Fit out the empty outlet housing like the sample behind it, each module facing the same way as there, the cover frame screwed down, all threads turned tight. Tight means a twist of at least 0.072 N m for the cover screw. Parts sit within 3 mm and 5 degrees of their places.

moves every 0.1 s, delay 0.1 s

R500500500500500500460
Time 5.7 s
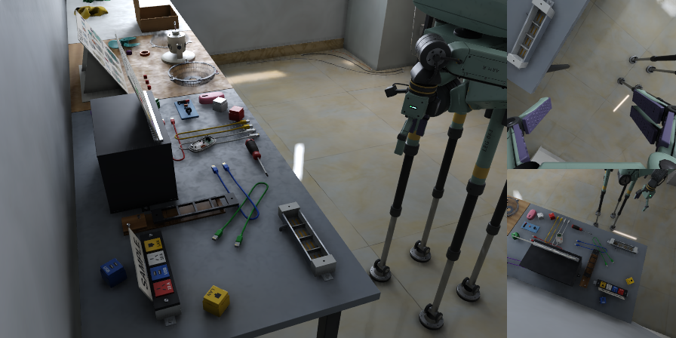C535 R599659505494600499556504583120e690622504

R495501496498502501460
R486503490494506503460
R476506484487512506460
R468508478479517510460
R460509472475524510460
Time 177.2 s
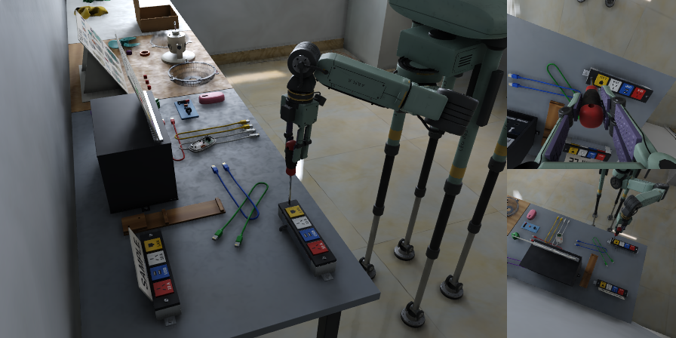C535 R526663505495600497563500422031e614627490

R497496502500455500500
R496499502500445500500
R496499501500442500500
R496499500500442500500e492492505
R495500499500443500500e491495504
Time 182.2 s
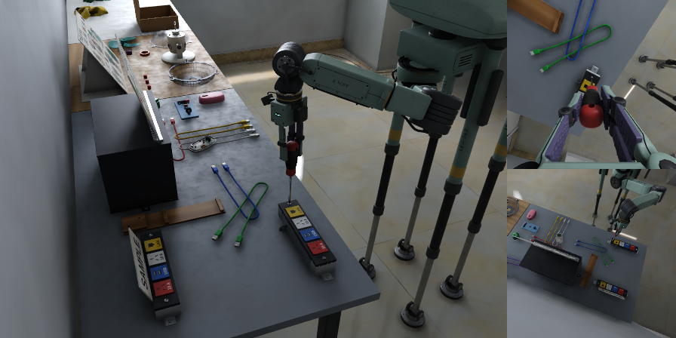C535 R523665505503600495578500562031e607627491

R500502501500513500500
hold
hold
R500502500500497500500
R499502499500494500500
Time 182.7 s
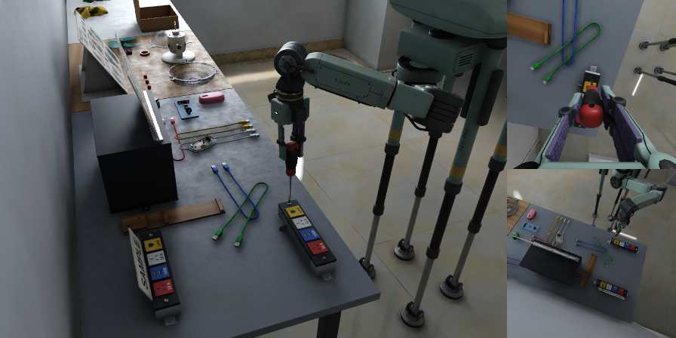C535 R523665505503600495584500554031e607627491

R499502499500495500500
hold
R500502500
hold
R500501500
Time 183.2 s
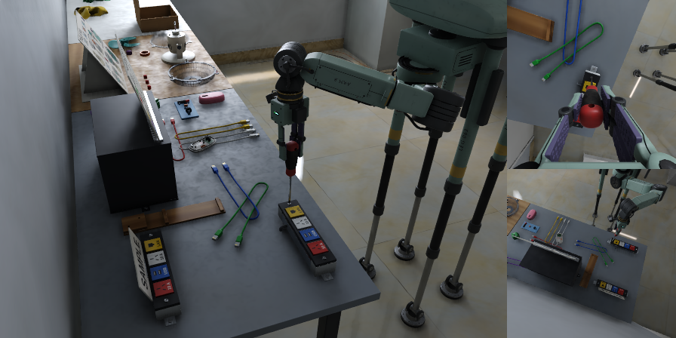C535 R523665505503600495581501558031e607627491

R500493500
R499483502500500501500
R496474512496502506500
R492473523491504513500
R488479535488507524500
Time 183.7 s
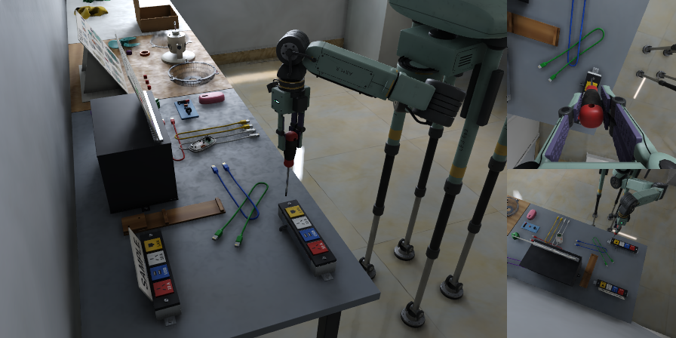C535 R521656510493599489582512556031e608622493

R485487545488509531500e520506495
R483494552492510529500e506519491
R481500557497511521500e489516495
R483507557501509500500e462495509
R486512556501507480500e438479525
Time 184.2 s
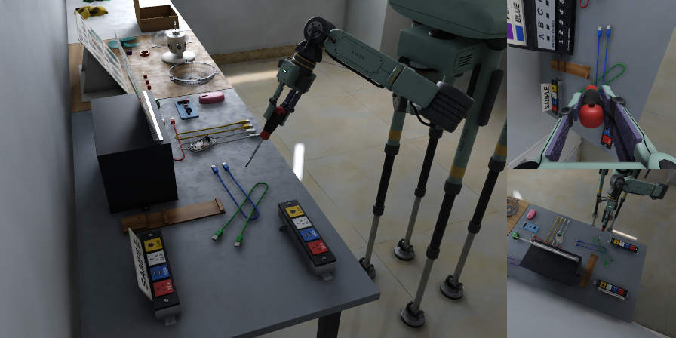C535 R513653535453586481577551539031e611626491

R488515547498505468500
R491518539495503466500
R494521532494502472500
R496524524494502481500
R498524512497502490500
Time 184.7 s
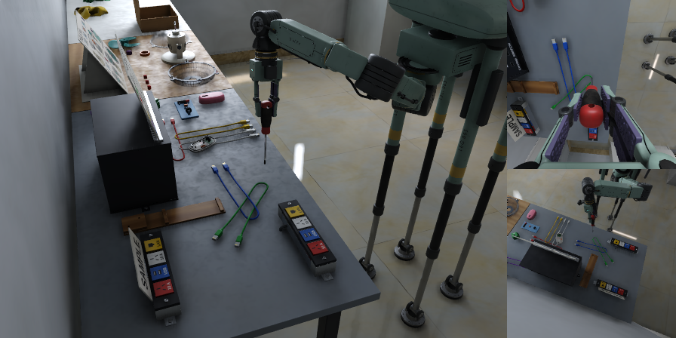C535 R508664558505597476595503532031e572616513

R499523505
R500522500500500500500
R500520500
R500516500
R500511500
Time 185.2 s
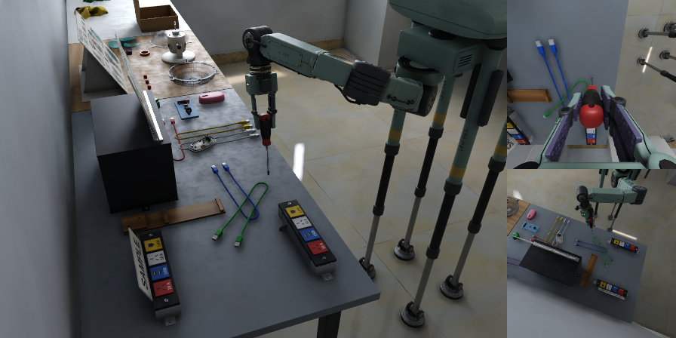C535 R507675559508597475595500531031e569621513

R500505500
hold
R500500500
hold
R500500500500500499509
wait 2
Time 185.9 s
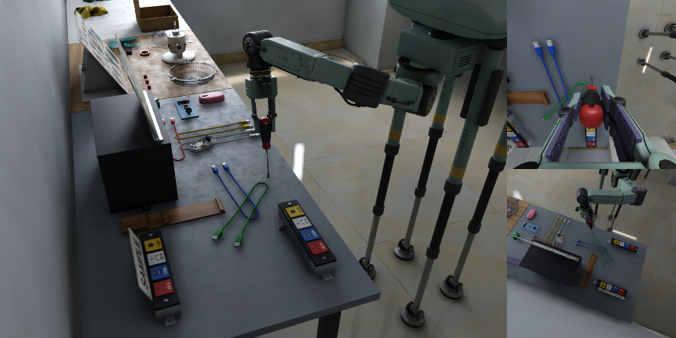C535 R507677559508597475595500531031e568622512

R499501505
R497503511
R494506517501500501500
R493508521502500501500
R492511524503500501500
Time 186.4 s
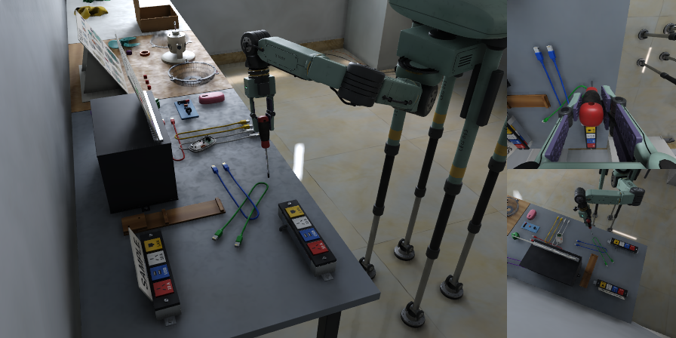C535 R506678565507597476595500531032e564623516

R492514526504500501500
R492516526505500502500
R492518525506500502500
R493520523507500502500
R493522520507500502500
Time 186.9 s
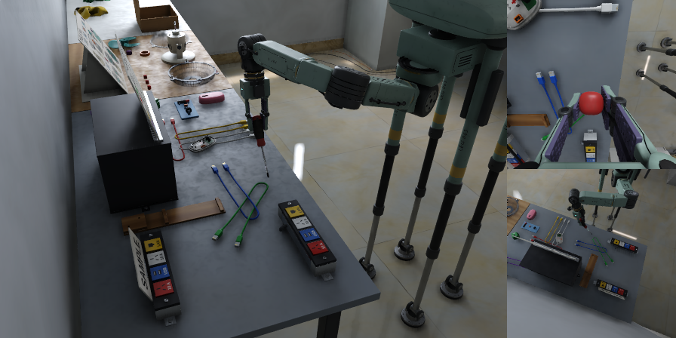C535 R502686577506598483595500531032e558627520

R494524518507500502500
R495524516506500502500
R496525514506500502500
R497525511505500502500
R497524509504500502500
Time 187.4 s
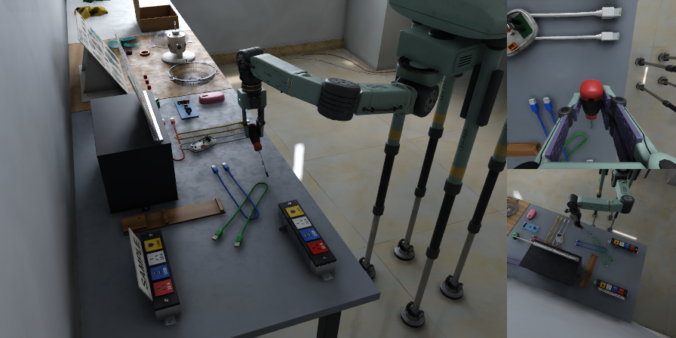C535 R499698586502600494595500531032e554636520

R498522507504500502500
R499520505
R499516502
R499512502501500500500
R500509501
